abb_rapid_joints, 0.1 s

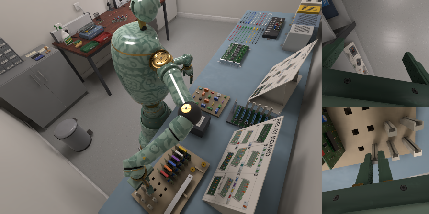R joints 107 93 97 83 63 87 -137, -251 -599 903, 0 1 -100, -90 -43 -1, 11. L joints 14 -3 -22 91 43 -122 65, 398 105 706, 0 0 -100, 0 100 0, 110. Torso joints 326. Base. Camera -166 -869 1697, 16 62 -77, 89 -42 -15
T_ROB_R: MoveAbsJ [106.9,93.2,97.4,82.9,62.5,87.3,-136.7], vmax, fine, tool0;
T_ROB_R: g_MoveTo 11.1;
T_ROB_L: MoveAbsJ [14.4,-2.6,-22.5,91.1,42.5,-122.2,64.9], vmax, fine, tool0;
T_ROB_L: g_MoveTo 110.0;
Set_torso [326.3];
Set_base [0.0,0.0,0.0];

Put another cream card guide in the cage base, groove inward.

T_ROB_R: MoveAbsJ [106.4,92.9,96.9,83.3,62.2,88.5,-137.2], vmax, fine, tool0;
T_ROB_R: g_MoveTo 6.1;
Set_base [0.1,0.0,0.0];
